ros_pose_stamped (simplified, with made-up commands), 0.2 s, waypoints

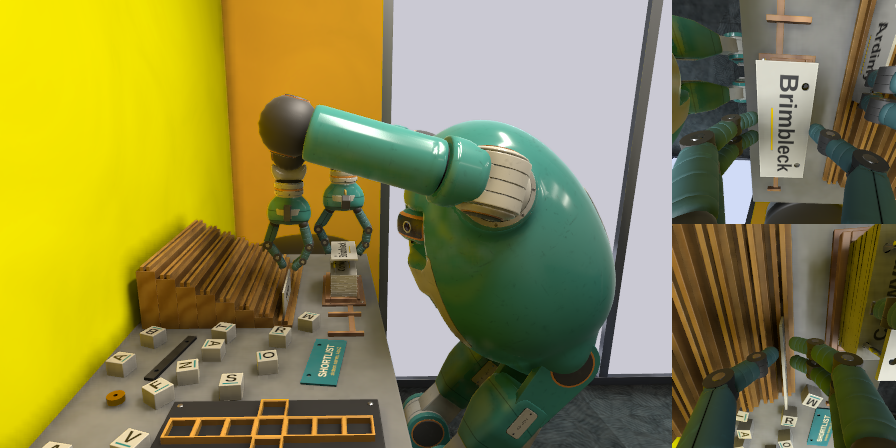R 413 -27 87, 3 0 -100, -100 5 -3, 11, tips 0 -15 145, 12 13 146, -12 14 146. L 293 -67 105, 0 2 -100, 100 -6 0, 54, tips 0 36 146, 12 -35 147, -12 -36 147. Base. Camera 367 946 414, -5 -97 -24, -100 6 -1
right_pose: {position: {x: 0.4133, y: -0.0269, z: 0.0870}, orientation: {x: -0.688, y: 0.725, z: -0.010, w: 0.009}}
right_gripper: {position: 0.0111}
right_thumb: {thumb_x: 0.0000, thumb_y: -0.0148, thumb_z: 0.1454}
right_index: {index_x: 0.0115, index_y: 0.0134, index_z: 0.1462}
right_middle: {middle_x: -0.0115, middle_y: 0.0135, middle_z: 0.1462}
left_pose: {position: {x: 0.2927, y: -0.0675, z: 0.1049}, orientation: {x: -0.727, y: -0.687, z: -0.006, w: 0.005}}
left_gripper: {position: 0.0544}
left_thumb: {thumb_x: 0.0000, thumb_y: 0.0360, thumb_z: 0.1455}
left_index: {index_x: 0.0115, index_y: -0.0353, index_z: 0.1468}
left_middle: {middle_x: -0.0115, middle_y: -0.0356, middle_z: 0.1465}
base: {forward: 0.0000, left: 0.0000, turn_left: 0.000}

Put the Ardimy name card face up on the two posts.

right_pose: {position: {x: 0.4132, y: -0.0269, z: 0.0871}, orientation: {x: -0.688, y: 0.725, z: -0.010, w: 0.009}}
right_gripper: {position: 0.0113}
right_thumb: {thumb_x: 0.0000, thumb_y: -0.0144, thumb_z: 0.1453}
right_index: {index_x: 0.0115, index_y: 0.0127, index_z: 0.1461}
right_middle: {middle_x: -0.0115, middle_y: 0.0136, middle_z: 0.1462}
left_pose: {position: {x: 0.2929, y: -0.0675, z: 0.1053}, orientation: {x: -0.727, y: -0.687, z: -0.006, w: 0.005}}
left_gripper: {position: 0.0523}
left_thumb: {thumb_x: 0.0000, thumb_y: 0.0350, thumb_z: 0.1447}
left_index: {index_x: 0.0115, index_y: -0.0335, index_z: 0.1467}
left_middle: {middle_x: -0.0115, middle_y: -0.0355, middle_z: 0.1465}
base: {forward: -0.0002, left: -0.0002, turn_left: 0.000}
